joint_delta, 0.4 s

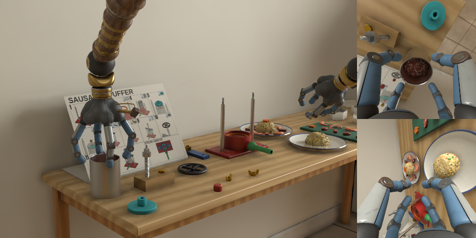R joints 93 58 -142 124 -21 -63 -51, 543 -336 167, 76 -16 -63, -33 75 -58, 48, tips 0 -33 179, 33 0 179, 0 34 179, -34 0 179. L joints 60 81 -126 74 91 -53 -3, 659 547 122, 0 0 -100, -94 34 0, 112, tips 0 65 179, 65 0 179, 0 -66 179, -65 0 179. Torso joints 536. Base. Camera -590 1339 591, 73 -64 -24, -66 -75 0

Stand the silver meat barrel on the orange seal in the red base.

R500500500499500500500501t500500500i499500500m499500500r500500499 L501460515469467502486500t500500500i500500500m500500500r499500500 B500500500
